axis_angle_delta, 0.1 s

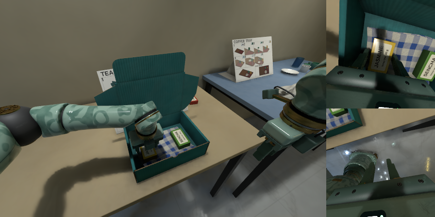R 393 -272 175, 5 2 -100, 34 -94 0, 34. L 508 65 35, 19 8 -98, 39 -92 0, 64. Base. Head 0 38. Camera 203 0 472, 79 0 -61, 0 -100 0

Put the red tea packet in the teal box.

right position: 0.8 -0.6 -0.3; rotation: 0.33 -0.48 0.82 1.5
left position: 0.0 0.0 1.1
base: 0.0 0.0 0.0
